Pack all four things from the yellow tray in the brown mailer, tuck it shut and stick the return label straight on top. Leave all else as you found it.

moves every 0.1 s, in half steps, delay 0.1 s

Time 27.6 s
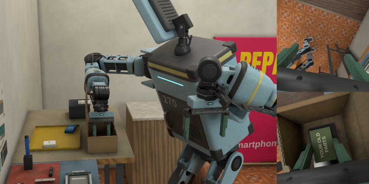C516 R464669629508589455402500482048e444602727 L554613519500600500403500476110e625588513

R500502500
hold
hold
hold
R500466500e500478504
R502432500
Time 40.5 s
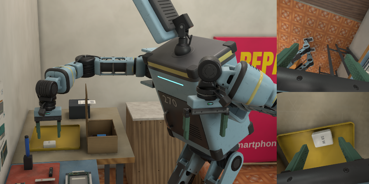C516 R408663620500600500402500479072e437598692 L554613519500600500403500476110e625588514

R500536500
R500530500
R500520500
R500510500
R500504500
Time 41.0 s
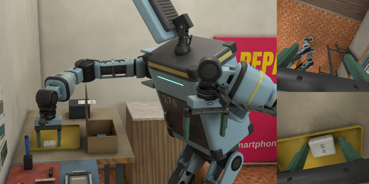C516 R408673620500600500402500479072e437603690 L554613519500600500403500476110e625588514

hold
R500500500500500502460
R500498500500500502460
R500498500500500500460
R500500500500500500460
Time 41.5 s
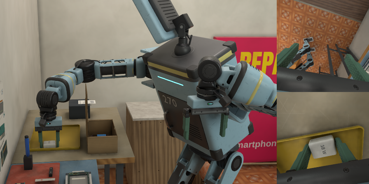C516 R408673620500600500402500479052e437603691 L554613519500600500403500476110e625588514

R500500500500500500490
R500500500500500500490
R500500500500500500490
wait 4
R500468500
R500434500e498464508
R506408504e498452512
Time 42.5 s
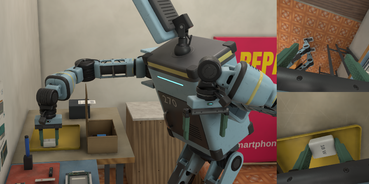C516 R408668620499600500402499479051e437602691 L554613519500600500403500476110e625588513

R518400505e501452518
R528396509e501454520
R537400515e503454524
R541398514500502498500e505454522
R543398514e507456520
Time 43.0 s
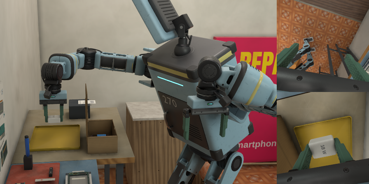C516 R415641623499600500402499479051e438589696 L554613519500600501403500476110e625588513

R545400516e509454520
R547400518
R553404520
R561410522500502498500
R571424527
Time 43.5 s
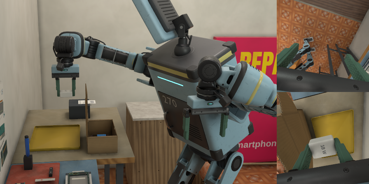C516 R428614628499600500402499480051e440577702 L554613519500600501403500476110e625588513

R581438533e513470530
R593464536e513476536
R600490540500502500500e511488538
R596522540e507504538
R588546539e505512536
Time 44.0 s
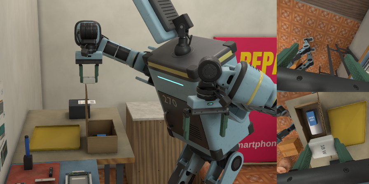C516 R452604638499600500402499481051e443570711 L554613519500600501403500476110e625588513

R567572535e501526534
R545590530502502498500e497536530
R519604523e495544528
R497608516
R484610511
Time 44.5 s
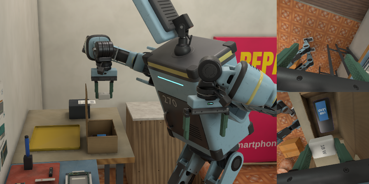C516 R464627646499600501402500482051e443578719 L554613519500600500403500476110e625588513

R482604507
R486586507
R490566504
R494536502
hold
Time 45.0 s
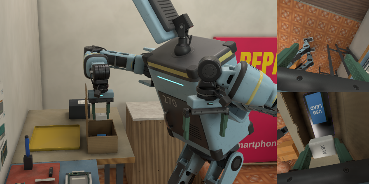C516 R461650648500600501402500482051e443591723 L554613519500600500403500476110e625588513

hold
hold
R500530500e498506500
R500562500e498520494
R500574500e496530498
R500570500e498530496
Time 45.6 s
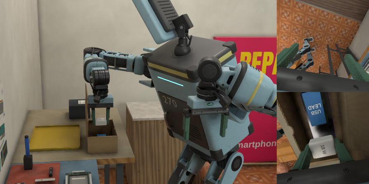C516 R461657648500600501402500482051e442594723 L554613519500600501403500476110e625588513

R502558500e498528494
R500536500e500516494
R500522500e500510498
R498510500500502500510e500504498
R500502500500502500508e500500500
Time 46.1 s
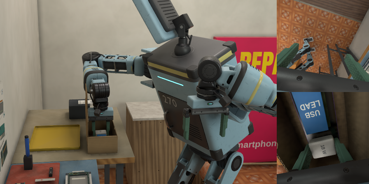C516 R461670648500600500402500482051e442599721 L554613519500600500403500476110e625588513

Re500502500
hold
hold
hold
hold
R500474500
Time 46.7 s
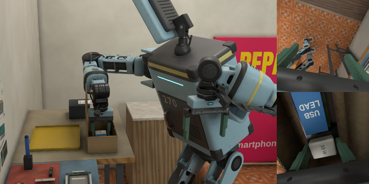C516 R461671648500600500401500483059e442600721 L554613519500600500403500476110e625588513

R500444500
R502422500
R506418502e502460510
R502430500e502466506
R498448498e502474502
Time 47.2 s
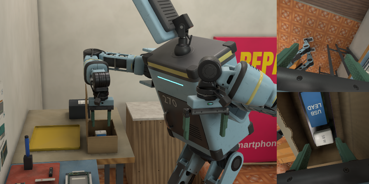C516 R461656648500600500401500483059e442593723 L554613519500600500403500476110e625588513

R496472498
hold
hold
R500500500
B499500499
B496500491
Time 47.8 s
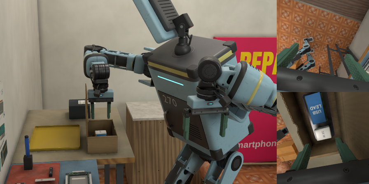C516 R461649648500600501401500483059e443590723 L554613519500600500403500476110e625588514

B491499477
R502500502498500500500 B484498461
B478497448
B474497438
B472497432
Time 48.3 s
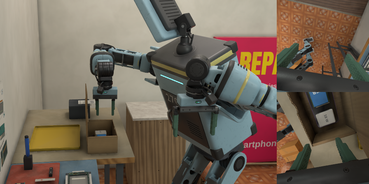C516 R466649663500600500400500494059e457590741 L544613526500600501401500487110e615588512

B472497431
B473497436
B477497444
B482497455
B488498469
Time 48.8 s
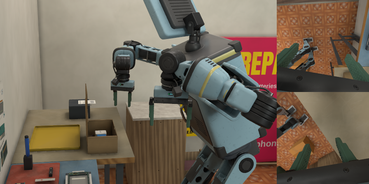C516 R485648697500600500402500518059e494590774 L527613544500600500401500511110e592588514

B494499486
hold
hold
hold
hold
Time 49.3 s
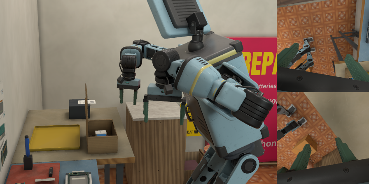C516 R490649703500600500403500524059e504590780 L524613549500600500401500517110e587588515

hold
R483490487500498500500 L473504521500498500500
R463482473498496500500 L444510540500496500500
R447476464494492498500 L422512555502492500500
R440470458492486498473 L412512561502488500460
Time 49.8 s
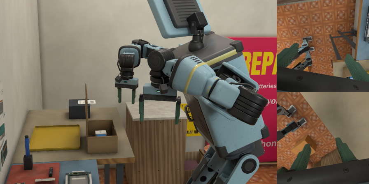C516 R486646701500600499403500522059e501589777 L518614553500600500401500516110e581585515

R438466454492482500500 L410510566502486502460
R438466452490482500500 L410510566504484502460e409464534
R436468452488482500500e474486459 L410510564504484502460
R436468452488482500500 L408510564502486502460
R438466452490482502500 L408510566502486502471
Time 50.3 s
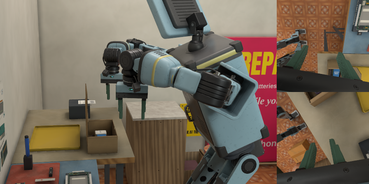C516 R469638688502600491400503507032e494586767 L494617571500600503400500502061e555575523

R438466452490482502500 L408512566502486502500
R438464452490482502500 L408510566502486502500
R438466454490482502500 L408510566504484502500
R438470454490484502500e480492447 L408510566504486502500
R440472456490488502500e482488445 L412510561502488502500
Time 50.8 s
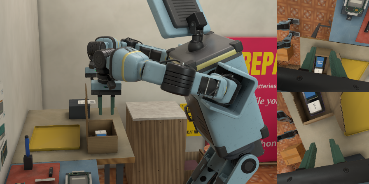C516 R452628675503598482401502489032e487584753 L469620589500600506401500489032e531573540

R453476466494492502500 L426508553500492502500
R467484477 L443506538500496502500
R483492487 L469504521
hold
hold
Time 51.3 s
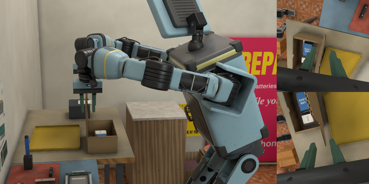C516 R441623667504598478402500483032e483582741 L452622602499600507402501483032e517574556

R500500500
hold
hold
R498502500 L498500498
hold
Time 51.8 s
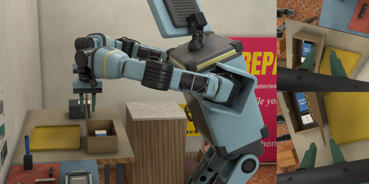C516 R441623667504598478402500483032e483582741 L452622601499600507402500483032e518574556

hold
hold
R502524494 L500522506
R504548488 L502546512e494516500
R503554486 L500554510e494518500
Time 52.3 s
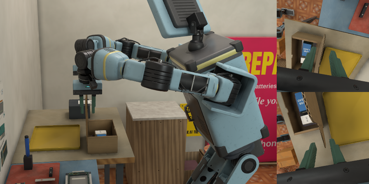C516 R441627666504598478402500483032e483583741 L452625602499600507401500483032e517575556

R502544488 L500544504e496516498
R502524494498500500500 L500524502
L500510500
R500498500 L500500500
R500500500500500500468 L500500500500500500468
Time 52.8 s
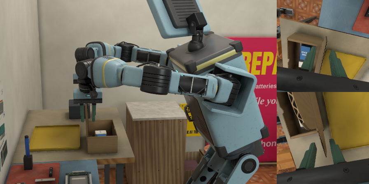C516 R442634664504597477402500483032e482588741 L452633603499600507402500483032e516578556

hold
L500500500
hold
R500500500
hold
